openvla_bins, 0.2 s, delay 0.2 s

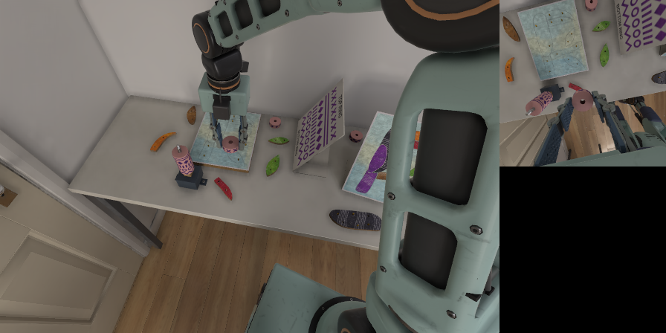R -50 -66 636, 0 55 84, 99 12 -8, 45. Base. Camera 721, 0 -55 -84

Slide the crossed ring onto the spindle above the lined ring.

92 124 127 128 128 128 72 128 128 128
